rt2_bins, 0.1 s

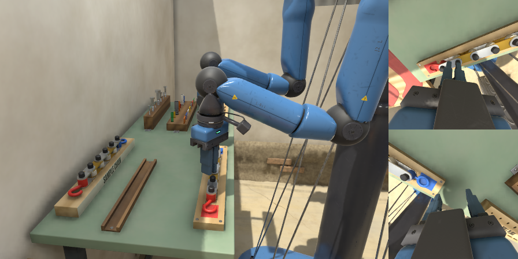R 353 -198 89, 0 1 -100, 53 -85 -1, 60. L 408 129 90, 0 0 -100, -73 -68 0, 10. Base. Camera 522 777 452, -11 -93 -36, -99 11 1

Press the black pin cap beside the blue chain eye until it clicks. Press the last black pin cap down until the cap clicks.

0 128 125 127 128 128 128 92 136 146 129 128 128 122 138 128 128 128
